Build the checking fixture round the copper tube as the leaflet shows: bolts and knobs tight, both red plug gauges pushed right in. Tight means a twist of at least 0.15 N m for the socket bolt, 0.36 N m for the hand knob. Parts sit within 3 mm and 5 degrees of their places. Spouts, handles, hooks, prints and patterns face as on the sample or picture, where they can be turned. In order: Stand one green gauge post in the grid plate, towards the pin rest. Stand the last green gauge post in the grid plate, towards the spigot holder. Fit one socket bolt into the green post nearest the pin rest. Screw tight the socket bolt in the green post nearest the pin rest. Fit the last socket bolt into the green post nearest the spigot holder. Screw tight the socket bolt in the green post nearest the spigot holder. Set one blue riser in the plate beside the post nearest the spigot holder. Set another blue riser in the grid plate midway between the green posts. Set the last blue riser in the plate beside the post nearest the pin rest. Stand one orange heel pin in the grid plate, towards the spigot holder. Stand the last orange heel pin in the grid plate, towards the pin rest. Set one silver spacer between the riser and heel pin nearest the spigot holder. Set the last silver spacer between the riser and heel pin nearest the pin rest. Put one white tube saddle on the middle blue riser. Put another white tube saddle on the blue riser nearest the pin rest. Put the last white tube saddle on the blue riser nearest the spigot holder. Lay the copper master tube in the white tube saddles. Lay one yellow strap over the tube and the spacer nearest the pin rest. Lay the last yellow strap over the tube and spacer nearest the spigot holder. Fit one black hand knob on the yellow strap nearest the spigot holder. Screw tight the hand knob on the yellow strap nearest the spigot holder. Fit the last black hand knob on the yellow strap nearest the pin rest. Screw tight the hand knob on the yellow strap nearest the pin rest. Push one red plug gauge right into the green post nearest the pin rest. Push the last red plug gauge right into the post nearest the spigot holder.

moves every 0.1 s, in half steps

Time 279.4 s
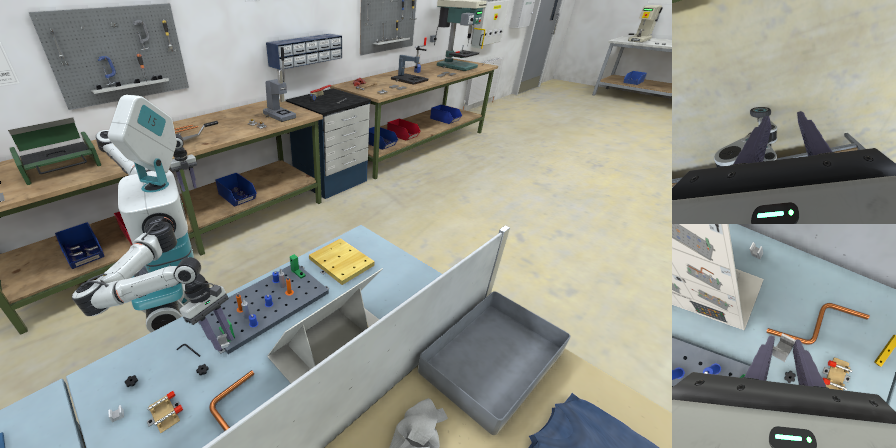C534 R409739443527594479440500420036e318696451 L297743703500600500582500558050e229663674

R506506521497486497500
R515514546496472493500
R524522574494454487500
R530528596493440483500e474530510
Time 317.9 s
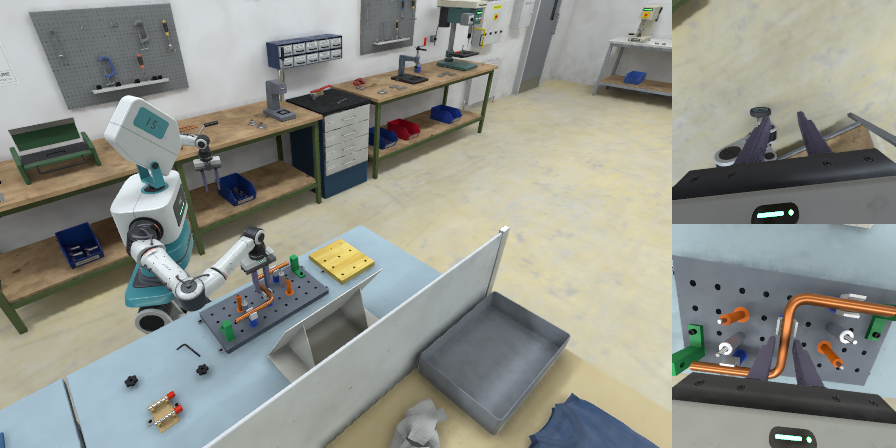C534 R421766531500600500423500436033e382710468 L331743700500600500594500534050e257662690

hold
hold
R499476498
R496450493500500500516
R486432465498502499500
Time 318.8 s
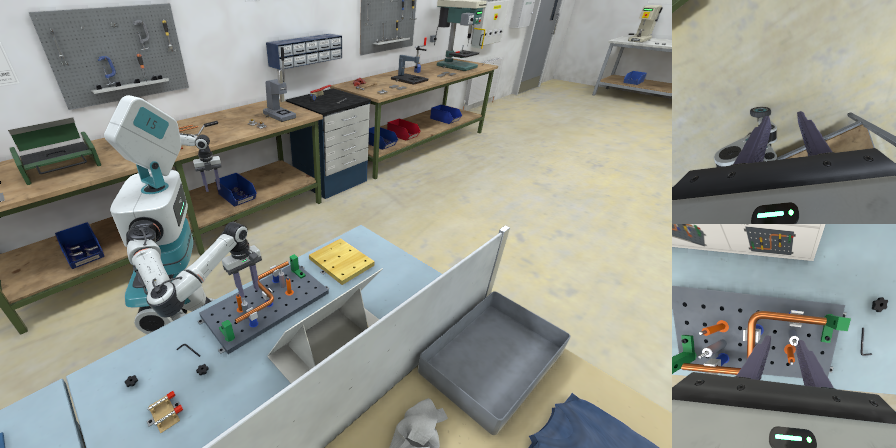C534 R412750508504600496421501439049e369702454 L331743700500600500594500534050e257662690

R454508382495506497500
R452516383493506498500
R452520383493506496500
R452522383493506496500
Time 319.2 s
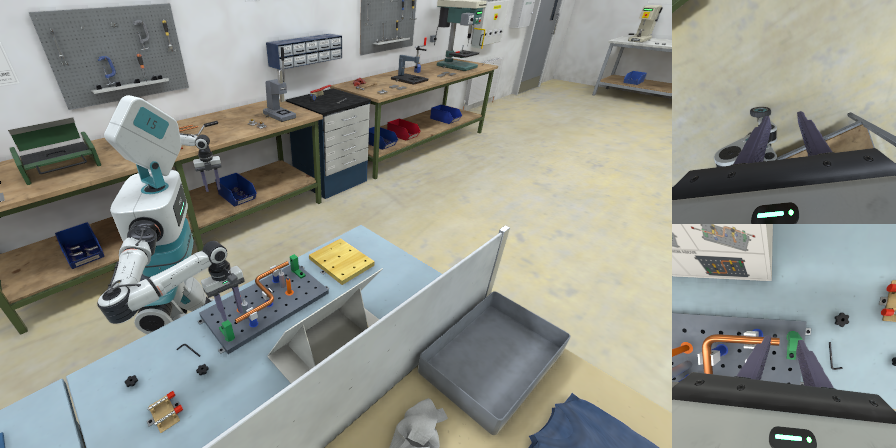C534 R402754482507599492418501442049e341694442 L331743700500600500594500534050e257662690

R452522383493506498500e380460487
R454520382493506498500
R456520382493508496500
R454522382493508496500
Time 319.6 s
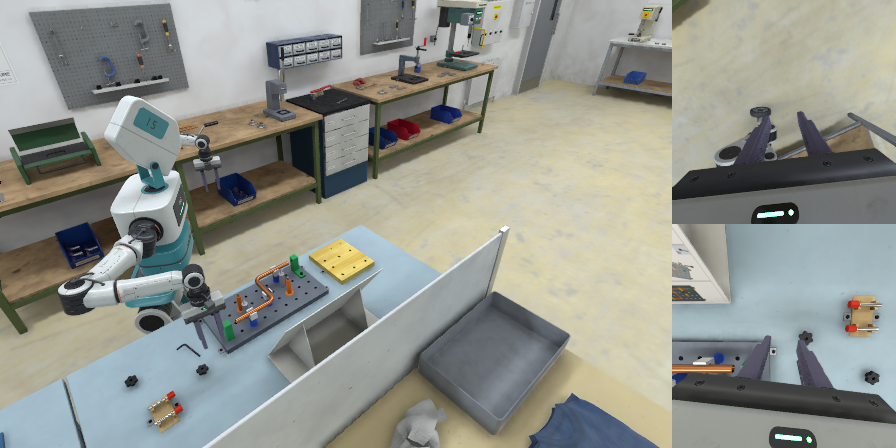C534 R391759456508599487415500447049e317685442 L331743700500600500594500534050e257663690

R452520383493506496500e420478517
R452520383493506498500e434486517
R454522384495506497500e449486517
R454522384493506496500e459490516
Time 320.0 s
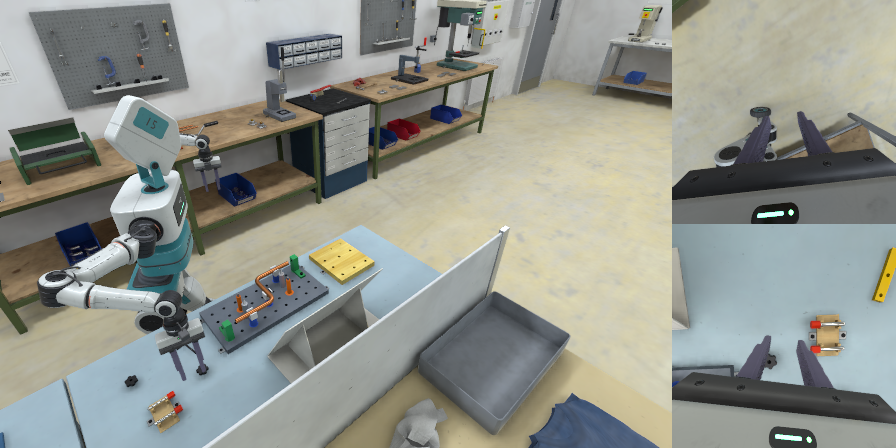C534 R381764430510598482413500450049e302681445 L331743700500600500594500534050e257662690

R452520383493506496500e462500513
R452520383493506496500e474502510
R454520384493506496500e487508504
R452520385491506498500e494514500
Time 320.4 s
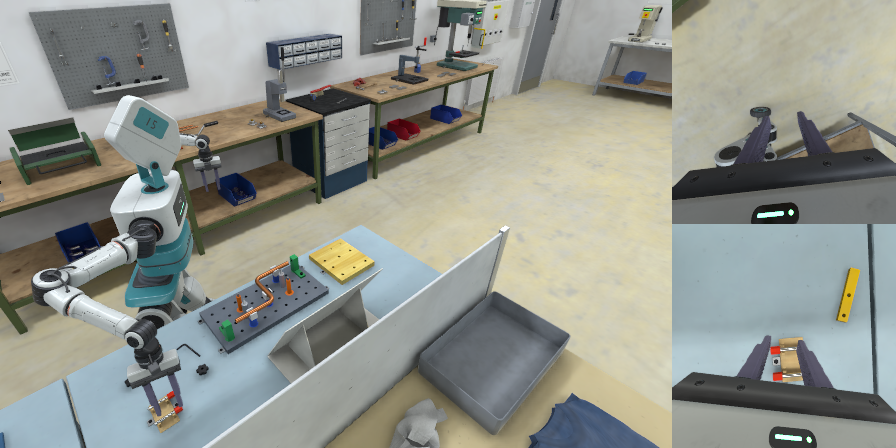C534 R370768404512597477411500454049e296682448 L331743700500600500594500534050e257662690

R454520384491506498500
R454522384493506496500
R455520386493506496500
R456518390493506498500e521532488
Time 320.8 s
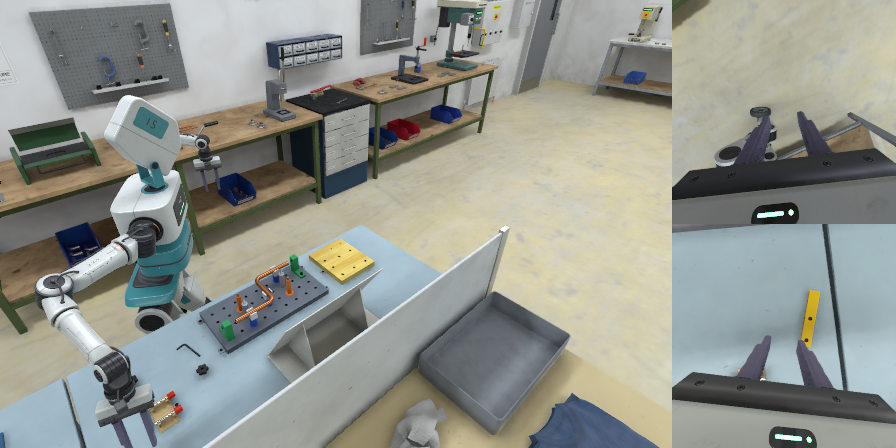C534 R359773379513595472409500459049e297685446 L331743700500600500594500534050e257662690

R462518398493506498500e524536489
R474514424493506498500
R485508454
R496502480
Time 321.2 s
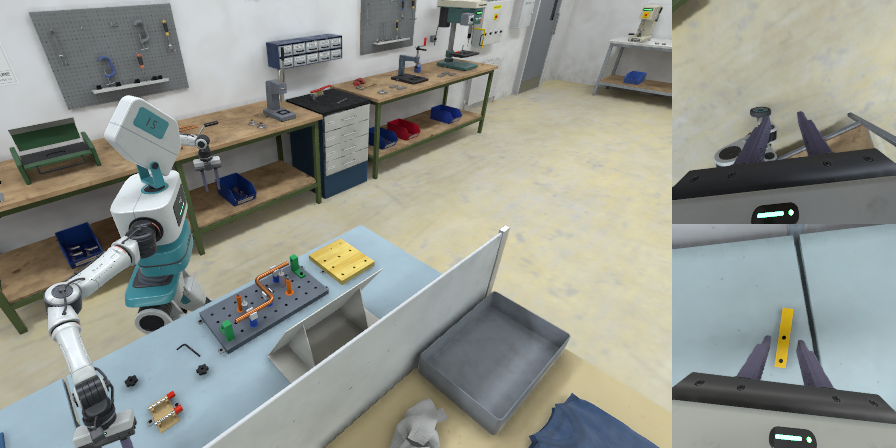C534 R354775364513594469408500461049e302691444 L331743700500600500594500534050e257662690

hold
hold
hold
hold
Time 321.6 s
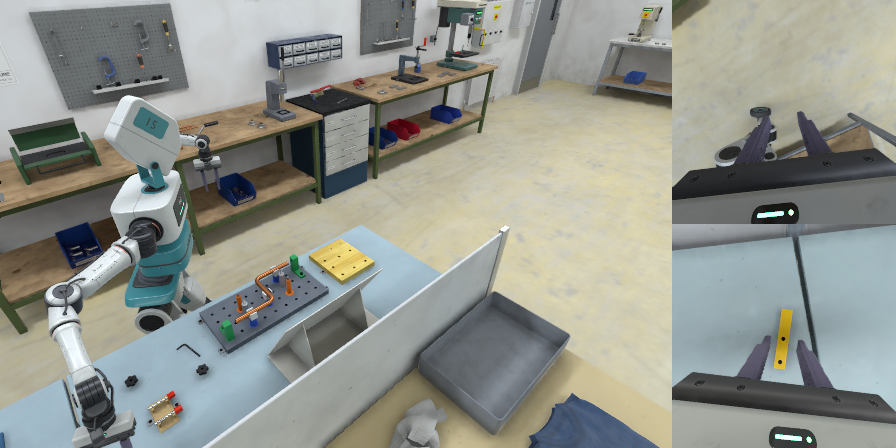C534 R354775364513594468408500461049e302692444 L331743700500600500594500534050e257662690

R503512497
R506526492
R507534490
R505534490
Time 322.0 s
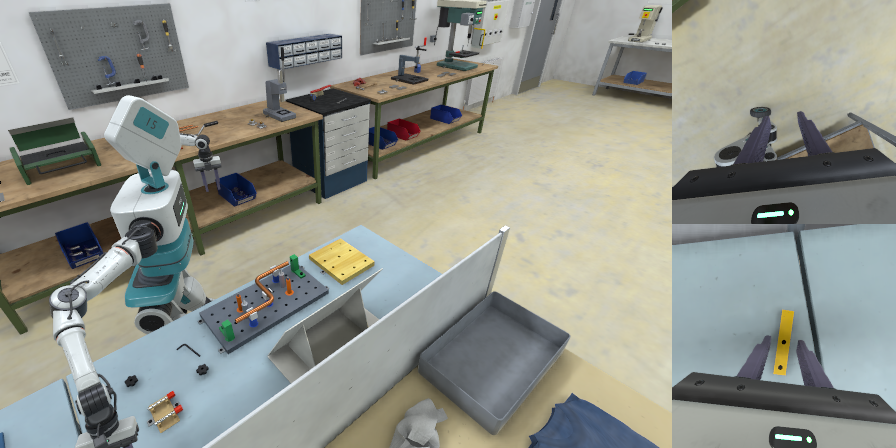C534 R355781362513594468408500461049e305694443 L331743700500600500594500534050e257662690

R505528490
R502518493500500500460
R501508498499500498460
R499502498500500500460
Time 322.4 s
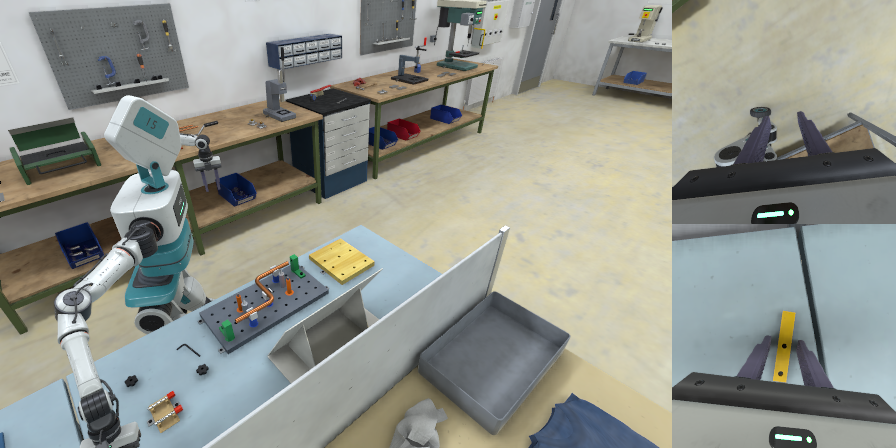C534 R356784361514594468408500461049e308696442 L331743700500600500594500534050e257662690

hold
R500500500500500500460
R500500500500500500475
hold
hold
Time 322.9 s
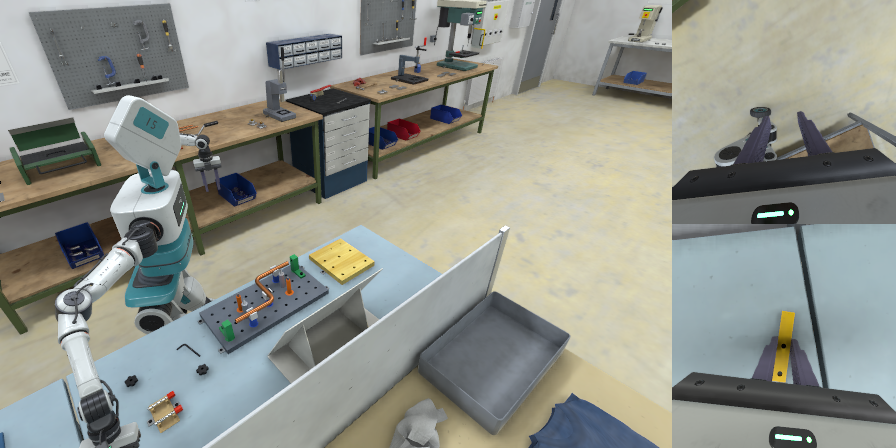C534 R356784361513594469408500461024e309696442 L331743700500600500594500534050e257662690

R505476509
R513454523
R532444553500496500500e462466513
R551446583499492498500e458464514
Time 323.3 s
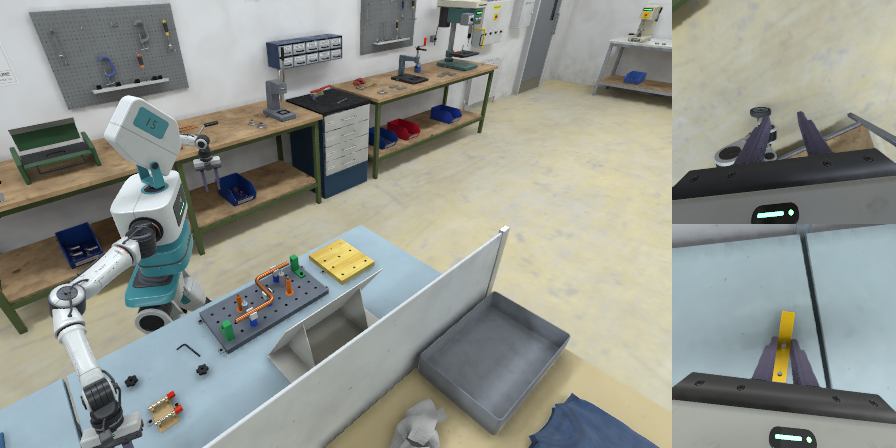C534 R359777367513594469408500460024e304691444 L331743700500600500594500534050e257662690

R562456599500492500500e470464513
R566468606500492500500e484470509
R566474608502492499500e491478507
R564474606502492499500e501484502
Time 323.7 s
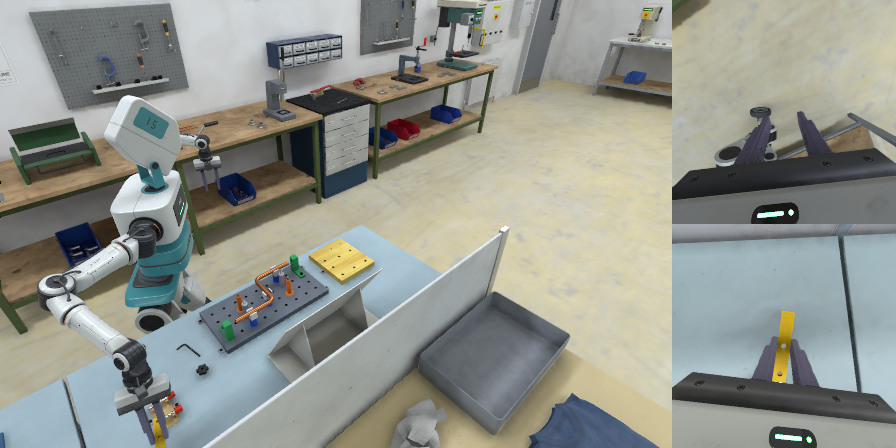C534 R373769389515594469411500455024e300684446 L331743700500600500594500534050e257662690

R561474609502492499500e506488500
R559474612502492499500e510494497
R554476616502492499500
R552474616500492500500
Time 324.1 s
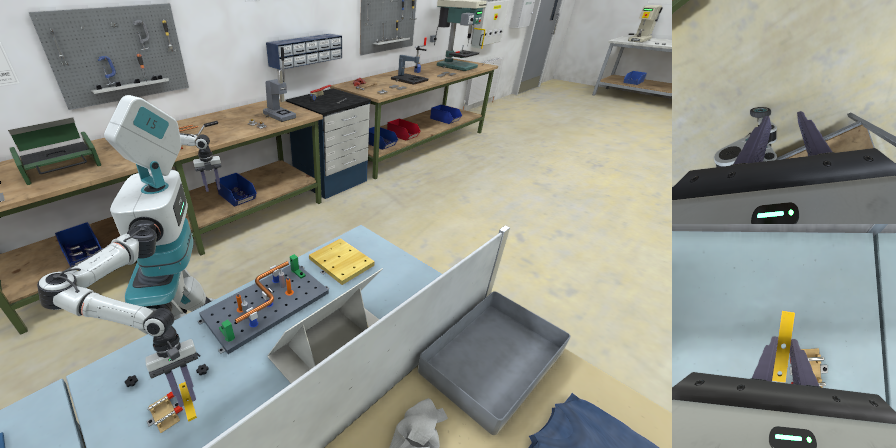C534 R384764411517594470413500450024e302682445 L331743700500600500594500534050e257662690

R546476616500492500500
R542478617502492499500e535508490
R536478619502492499500e540516488
R533478622502494499500e552520487
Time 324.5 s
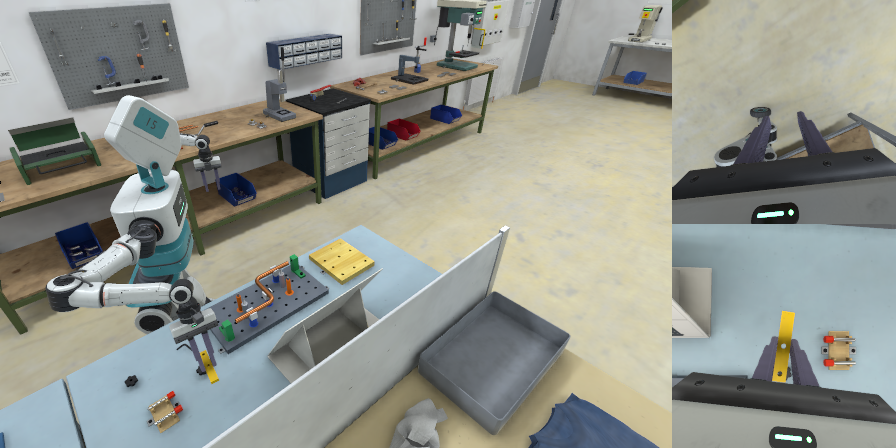C534 R394759437519594471416500445024e310684443 L331743700500600500594500534050e257662690

R529478623500494500500e567524487
R525478622500494500500
R523478622502494499500
R523480624502492501500
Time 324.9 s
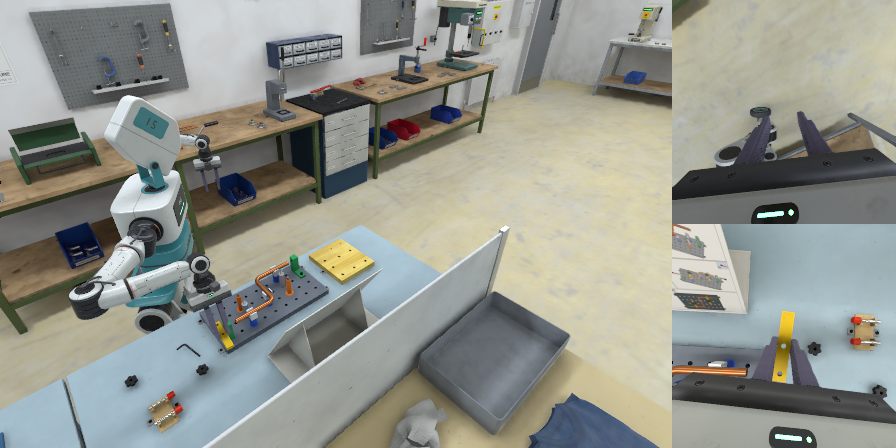C534 R401754467520594472419500441024e327689441 L331743700500600500594500534050e257662690

R525480624501492502500
R525480622500494500500
R523482622502494499500
R521488617502494499500
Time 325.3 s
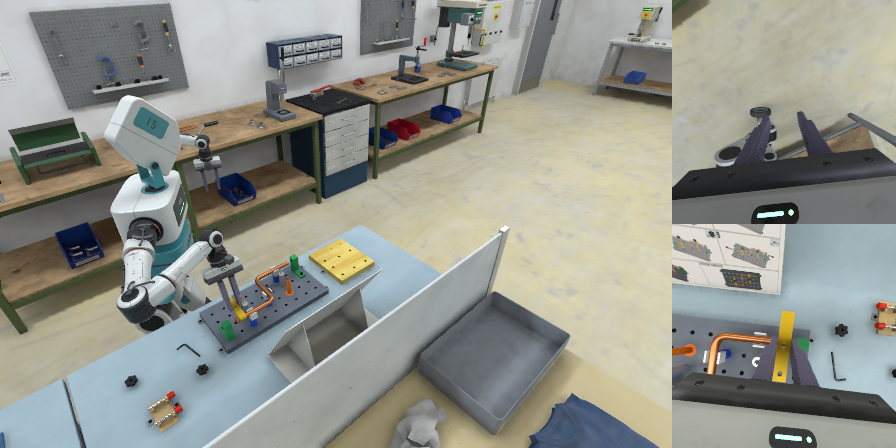C534 R405750491521594473422499438024e356699447 L331743700500600500594500534050e257662690

R517506589500496500500e594522550
R510522555500496500500e551508531
R503516526e518502511
R500504508
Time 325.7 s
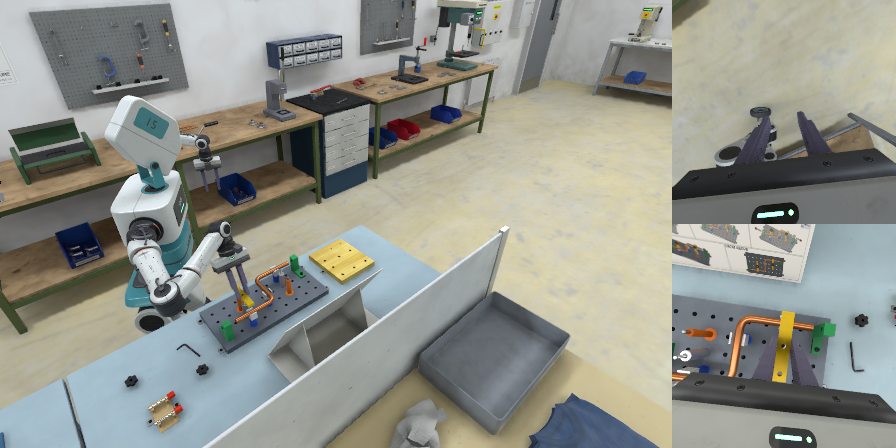C534 R408752508522594474424500435024e370702455 L331743700500600500594500534050e257662690

hold
R500500500
hold
hold
hold
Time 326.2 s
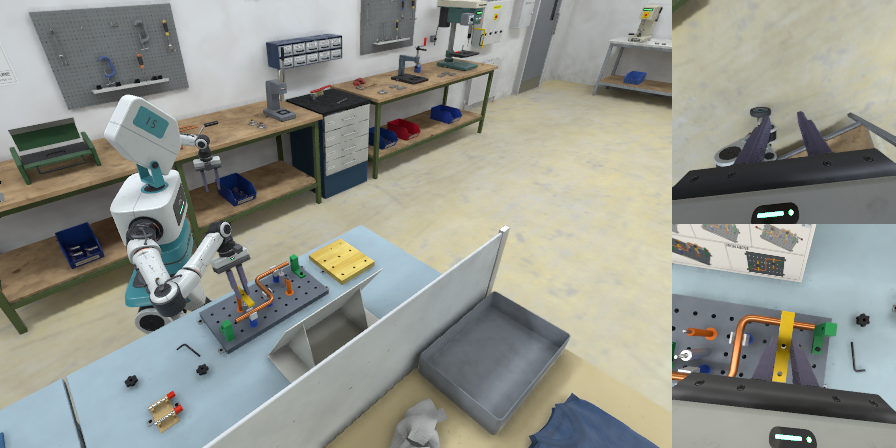C534 R408752508522594474424500435024e370702455 L331743700500600500594500534050e257662690

R500508500
R499518498
R499520498
R500514500
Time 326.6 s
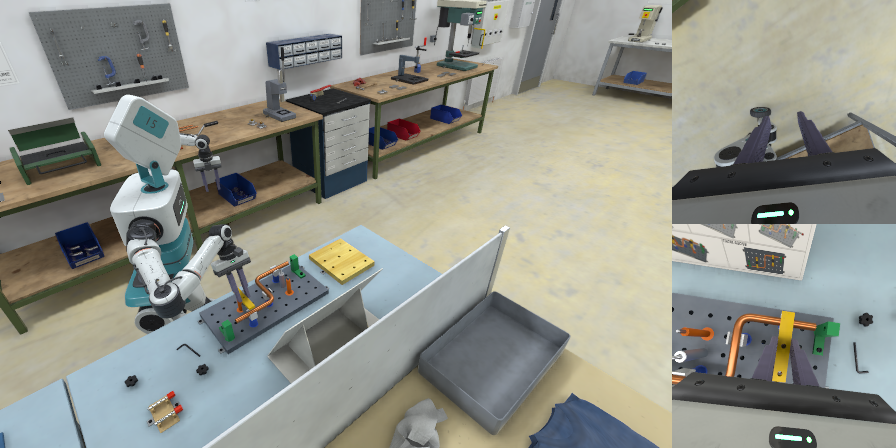C534 R408756507522594474424500435024e369703455 L331743700500600500594500534050e257662690

R501508502
hold
R500498500
hold
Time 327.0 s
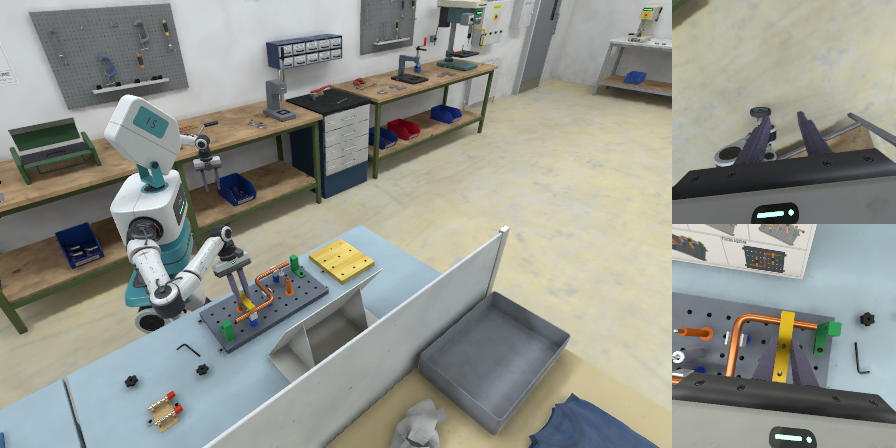C534 R408757508522594474424500435024e369704455 L331743700500600500594500534050e257662690

hold
hold
R500508500
R500518500
R500522500
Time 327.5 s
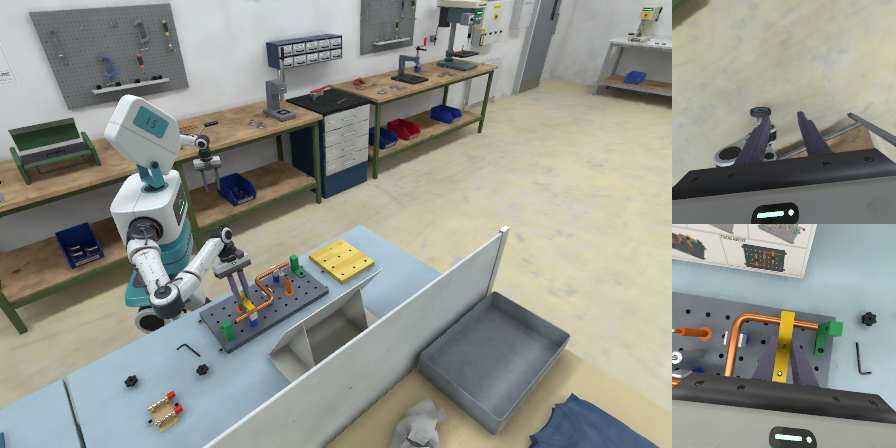C534 R408758508522594474424500435024e369704455 L331743700500600500594500534050e257662690

R498518501
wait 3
R500498500
hold
hold
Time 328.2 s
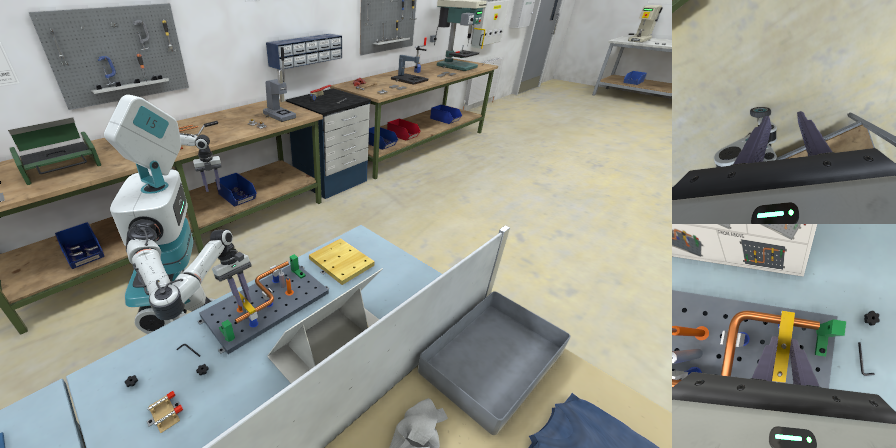C534 R408761507522594474424500435024e368705455 L331743700500600500594500534050e257662690

hold
R500500500500500500514
hold
hold
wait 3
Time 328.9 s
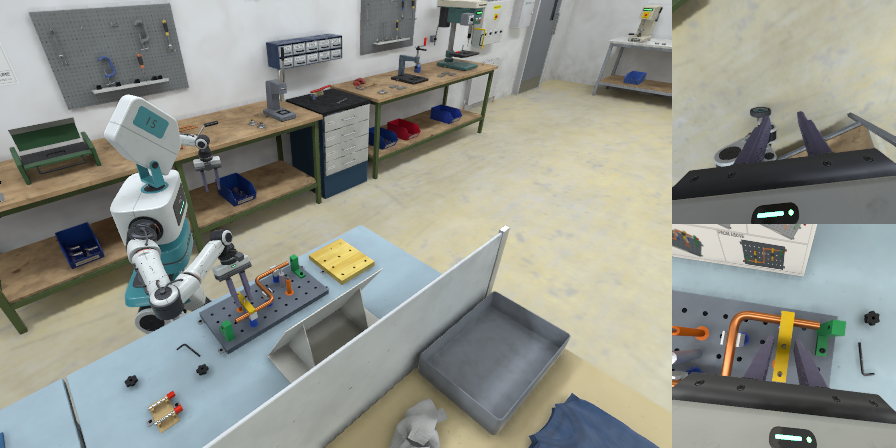C534 R408761507522594474424500435038e368705455 L331743700500600500594500534050e257662690

hold
hold
R499484488500502500500
R496468472500504500510
R492464438500506500500
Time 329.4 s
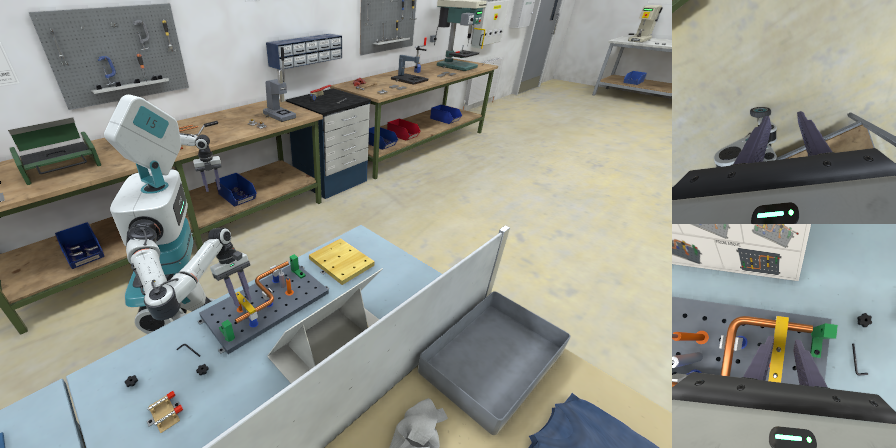C534 R408756503522594474423500436038e366703453 L331743700500600500594500534050e257662690

R487466406500508500500
R485468390500510500500
R484468388500512500500
R484470386500512500500
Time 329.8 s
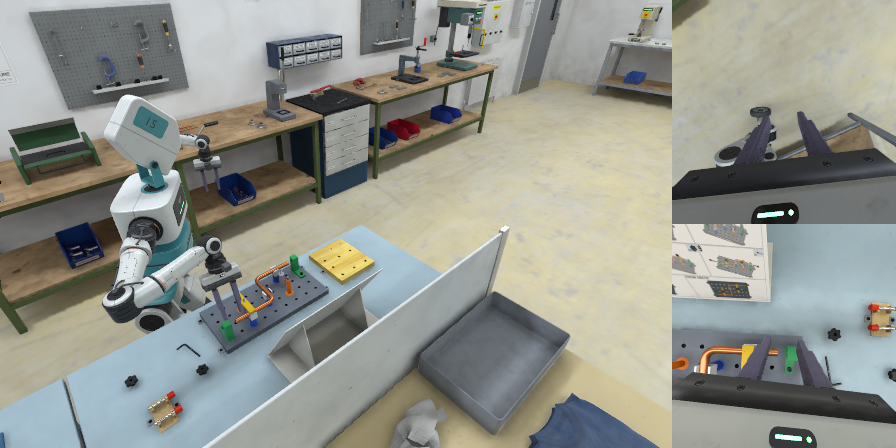C534 R405750482520594473419500442048e344695443 L331743700500600500594500534050e257662690

R484470386500510500500
R485470392498510501500
R487474406498510499500e432486497
R491482432
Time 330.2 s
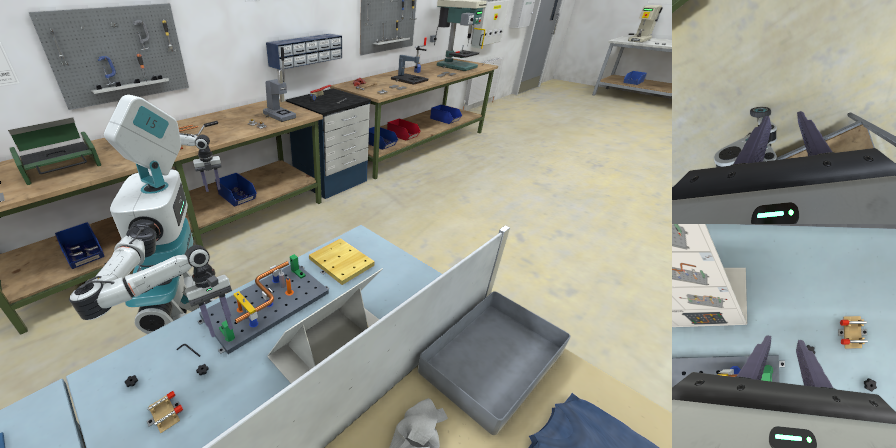C534 R402744459518594471414500448048e325688441 L331743700500600500594500534050e257662690

R494488458500504500500
R498494480
hold
hold
hold
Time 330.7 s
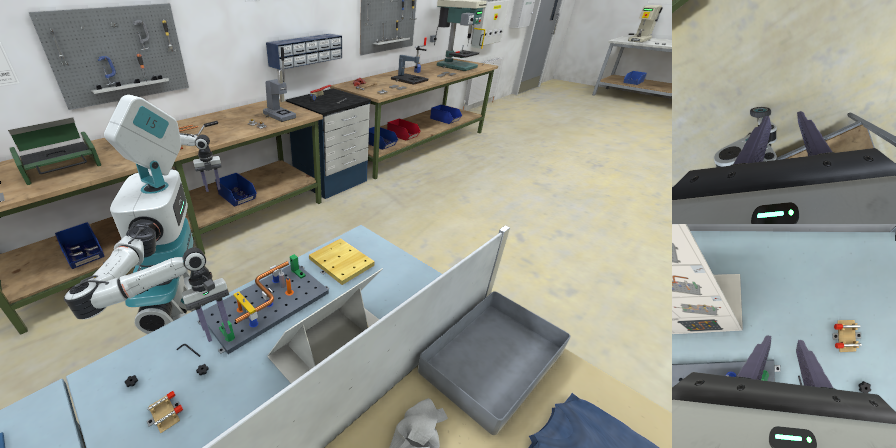C534 R401742453517594471414500450048e322688441 L331743700500600500594500534050e257662690

B500500503
B500500513
B500500527
R501500502 L498500501 B500500540
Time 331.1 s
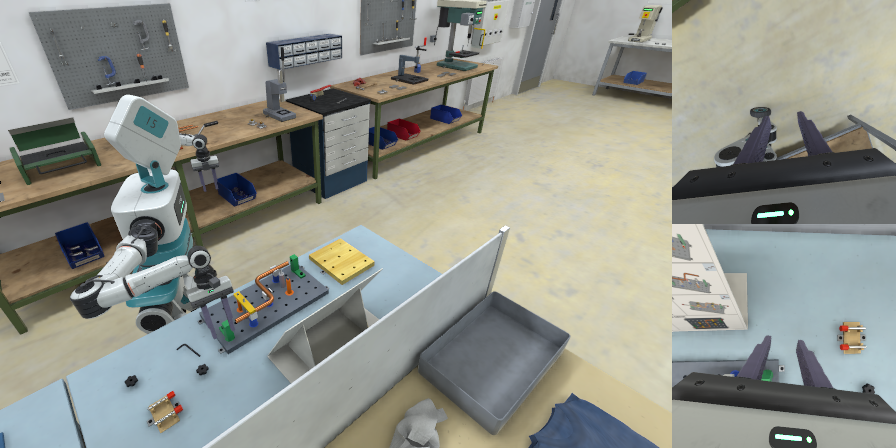C534 R406742457519594471416500446048e327688442 L326743701500600500592500538050e253662688

B500500551
R502500501 L498500501 B500500561
B500500568
B500500572
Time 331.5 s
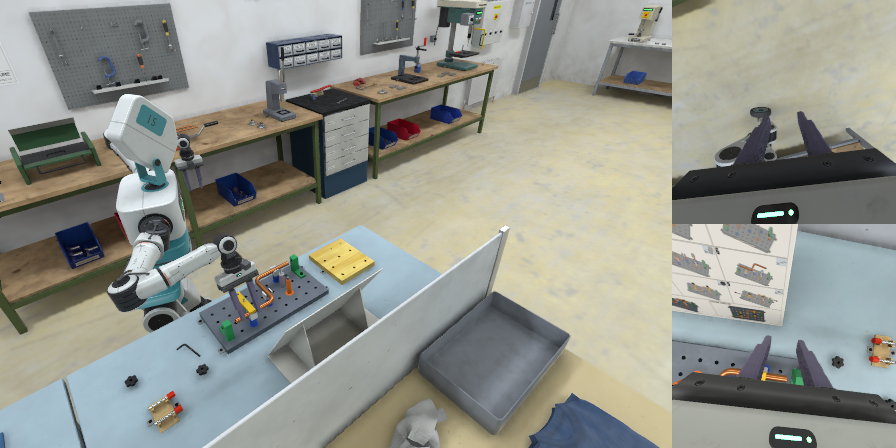C534 R423742475523594475425500434048e351688449 L306743703500600500586500552050e233662677

B500500573
B500500572
B500500568
B500500560
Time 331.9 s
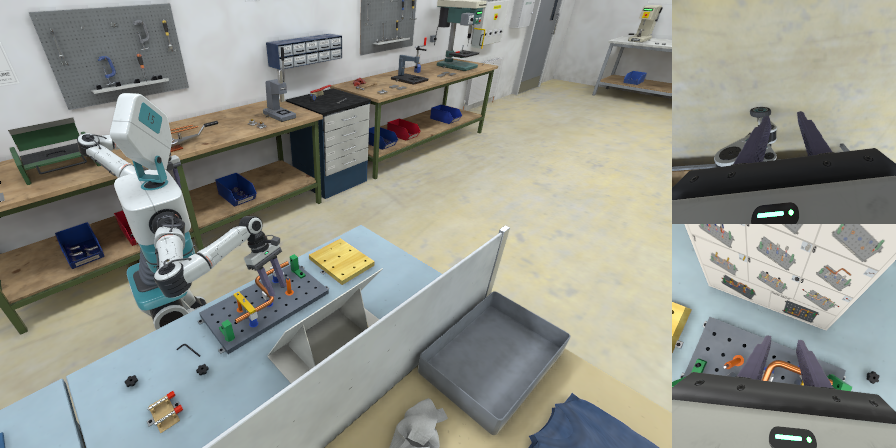C534 R444742508528594481443500418048e378688463 L274743700500600500570500571050e213662659

B500500551
B500500539
B500500527
R499500498 L502500499 B500500513
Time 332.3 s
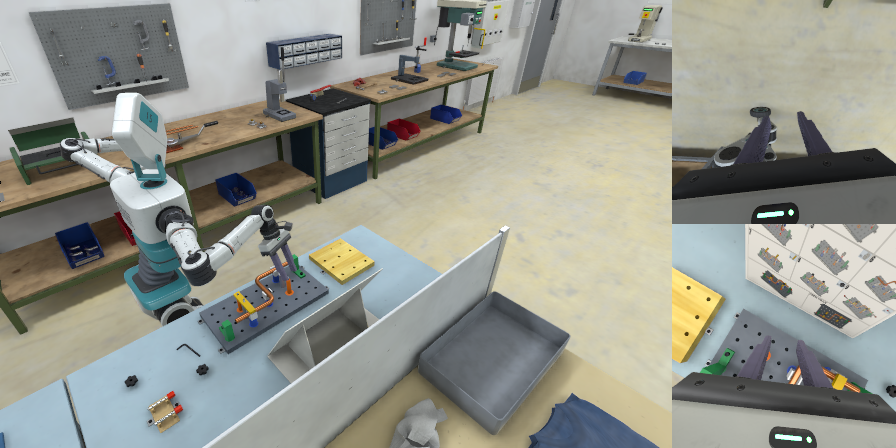C534 R451742526530594484454500411048e392688473 L259743696500600500561500580050e203662647

R499500496 B502500503
L502500499 B505500499
B510500499
B516500500
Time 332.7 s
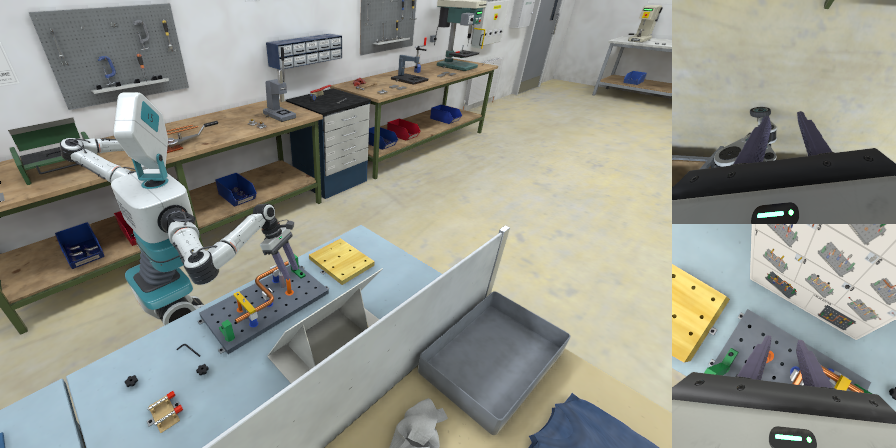C534 R453742528531594485455500411048e393688475 L260743697500600500560500580050e204662649

B521500500
B525500500
B530500500
B535500500
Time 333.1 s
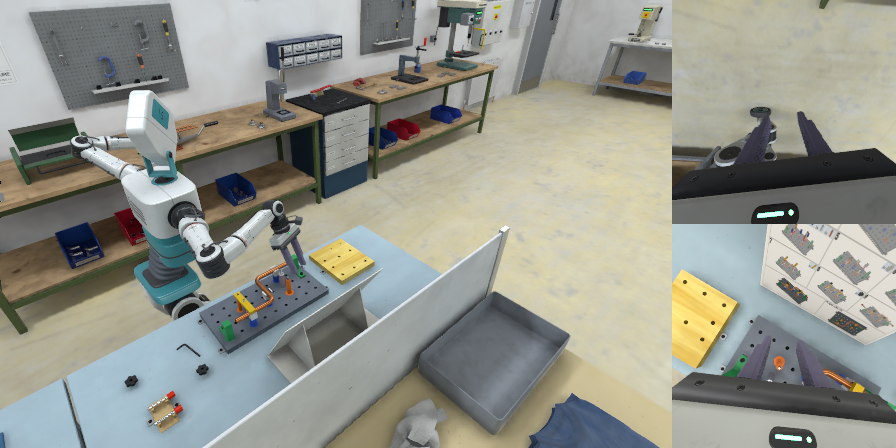C534 R461742535531594485455500411048e401688482 L268743704500600500560500580050e212662656

B539500500
B543500500
B547500500
B550500500
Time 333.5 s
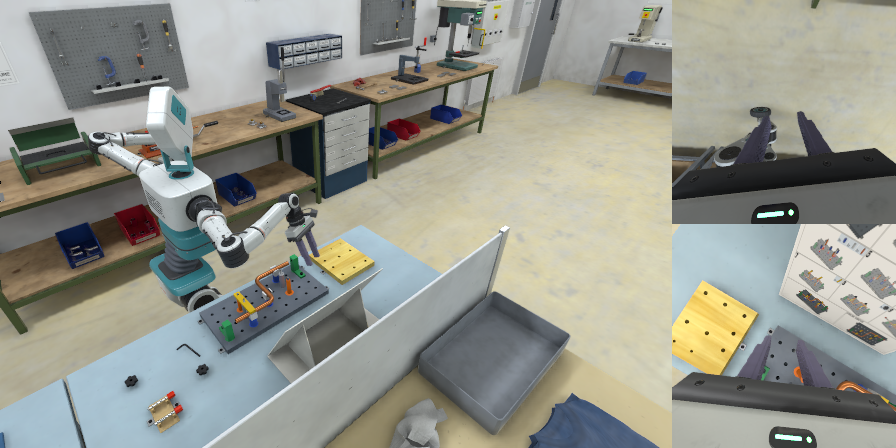C534 R475742548531594485454500411048e415688495 L282743717500600500560500580050e226662669

B554500500
B557500500
B560500499
B563500499
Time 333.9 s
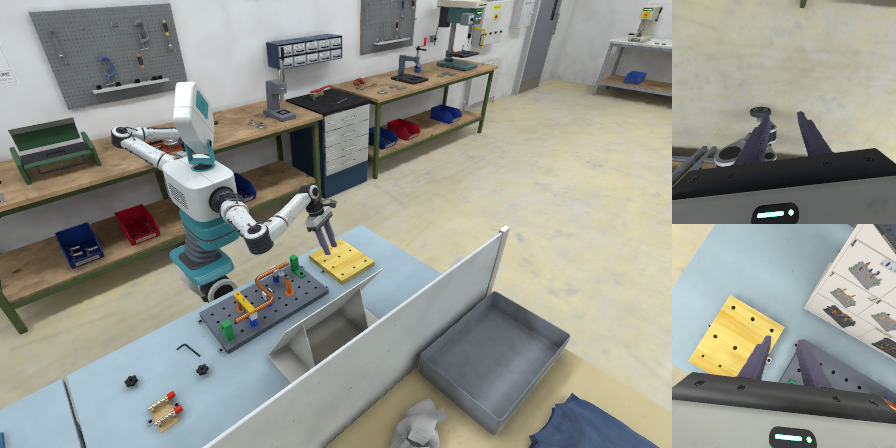C534 R490742563530594485454500411048e433688512 L298743732500600500560500580050e244662686

B566500500
B568500500
B570500500
B571500500
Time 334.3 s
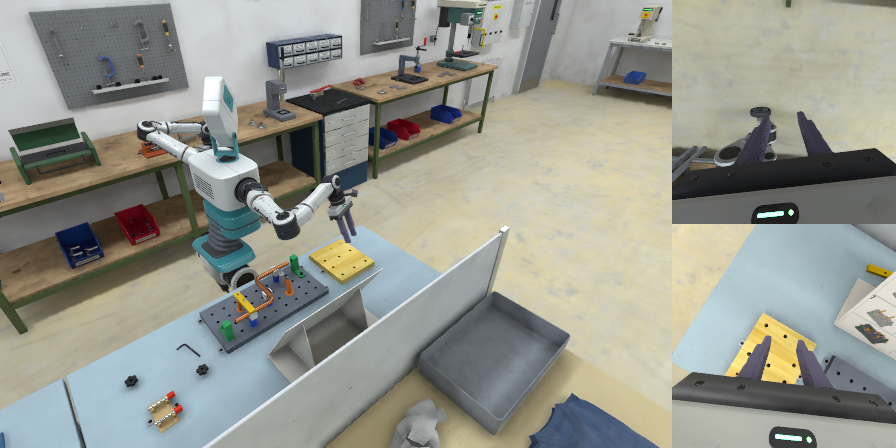C534 R512742582530594485454500411048e455688532 L320743752500600500560500580050e266662707

B572500500
B573500500
B574500500
B574500499
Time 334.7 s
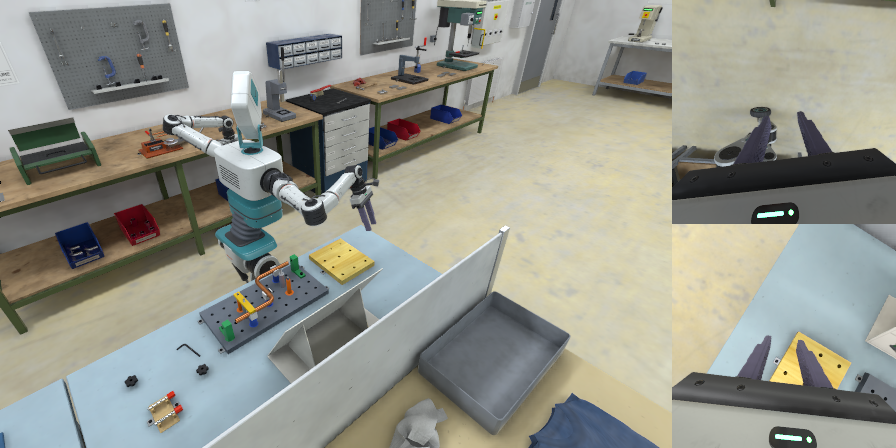C534 R536742604530594485454500411048e479688554 L343743774500600500560500580050e290662729

B573500499
B573500500
B572500500
B571500500
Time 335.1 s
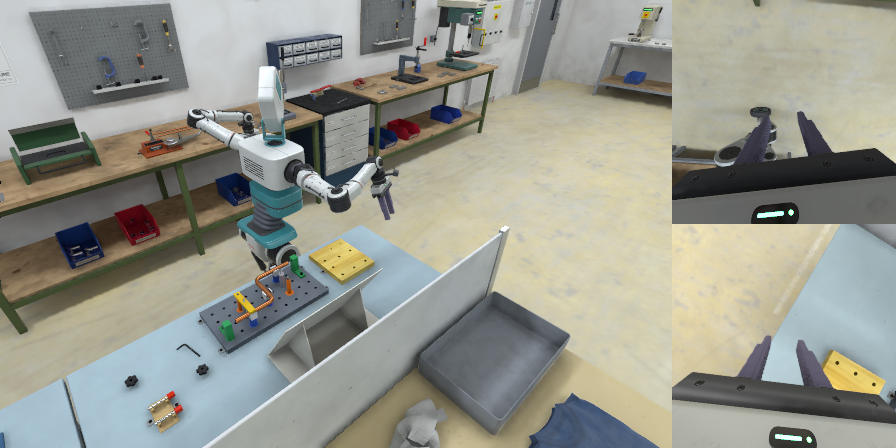C534 R559742626530594485454500411048e502688576 L367743796500600500560500580050e314662751

B570500500
B568500500
B566500500
B563500500
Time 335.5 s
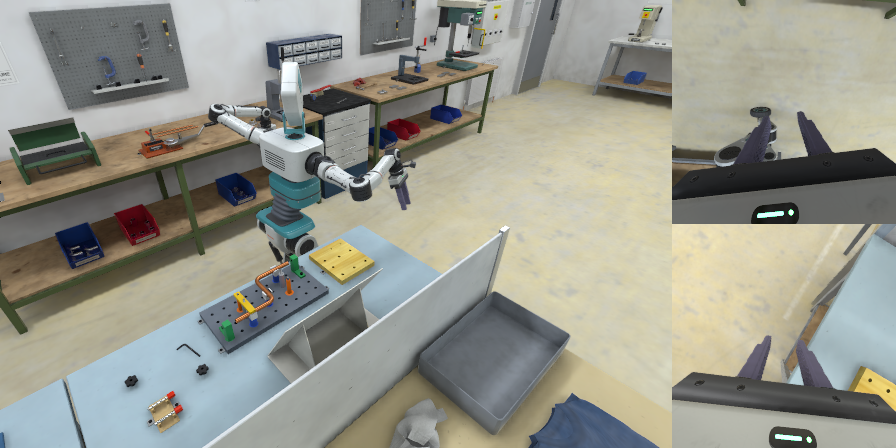C534 R585742650530594485454500411048e524688597 L392743819500600500561500580050e336662771

B560500499
B557500499
B555500500
B551500500
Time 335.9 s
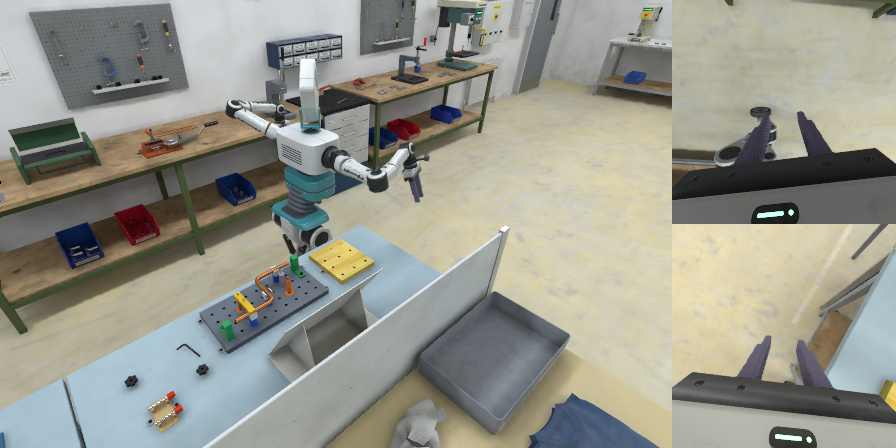C534 R603742667530594485454500411048e543688614 L411743837500600500561500580050e355662789

B547500500
B543500500
B539500500
B534500500
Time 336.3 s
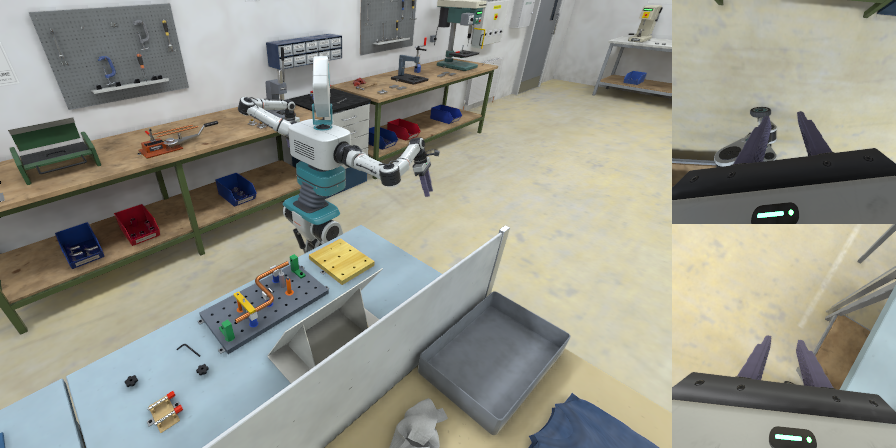C534 R618742680530594484454500411048e557688627 L426743850500600500561500580050e369662802

B530500500
B525500500
B521500500
B516500500
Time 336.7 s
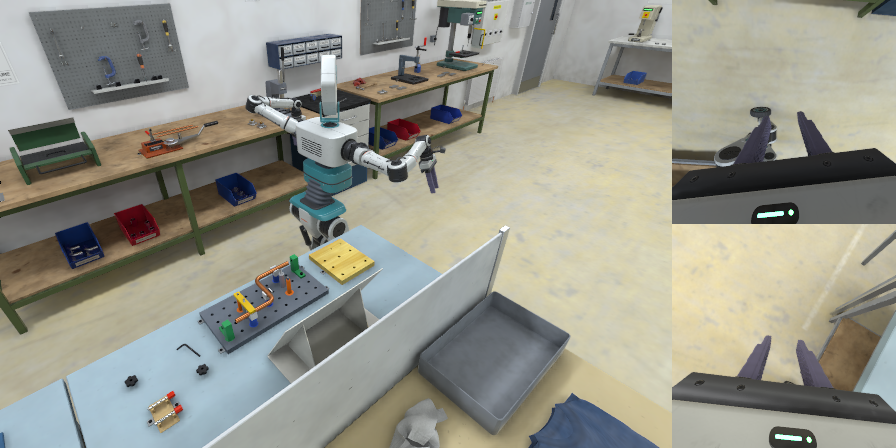C534 R625742687530594484454500411048e566688635 L433743857500600500561500580050e378662810

B511500500
B506500500
B502500499
B503500495
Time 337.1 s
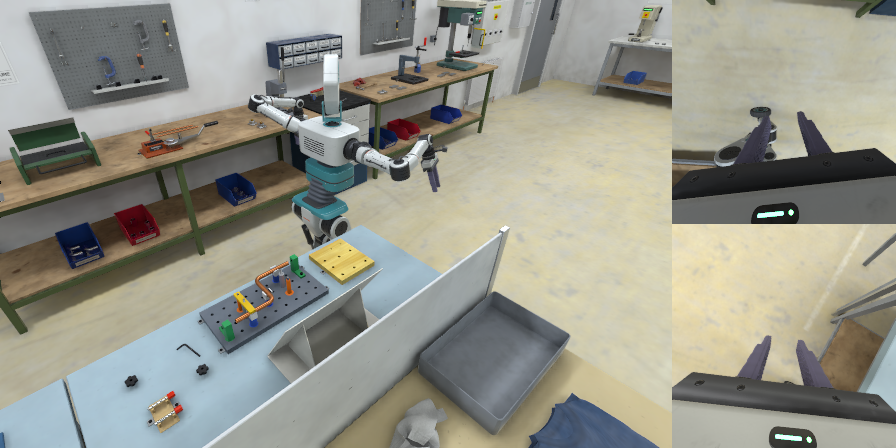C534 R628742690530594484454500411048e568688637 L437743860500600500561500579050e380662812

B506500488
B510500481
B514499475
R499500498 L502500501 B518499470
